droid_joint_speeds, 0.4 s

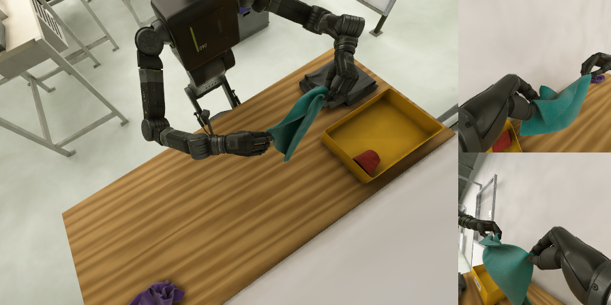R joints 39 31 -25 95 102 -37 -17, 551 -73 1161, 18 87 -46, 65 24 72, 0, tips 15 39 125, 18 52 126, 4 51 125, -12 47 122, -27 49 109. L joints 50 46 -28 100 81 -55 18, 551 168 1170, 17 -63 -76, -87 27 -42, 2, tips 12 -41 123, 20 -56 125, 3 -59 127, -13 -49 121, -28 -51 109. Torso joints 372. Base. Camera 813 -283 1786, -41 11 -91, 53 84 -14

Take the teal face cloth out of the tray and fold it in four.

[0.19, 0.23, -0.24, 0.32, -0.78, 0.26, 0.75, 1.00, 0.000, 0.000, 0.000, 0.000, 0.000, 0.000, 0.000, 0.000, 0.000, 0.000, 0.000, 0.000, 0.000, 0.000, 0.000, -0.14, -0.01, 0.01, -0.07, 0.18, 0.14, -0.06, 1.00, 0.000, 0.000, 0.000, 0.000, 0.000, 0.000, 0.000, 0.000, 0.000, 0.000, 0.000, 0.000, 0.000, 0.000, 0.000, 0.000, 0.000, 0.000, 0.000]
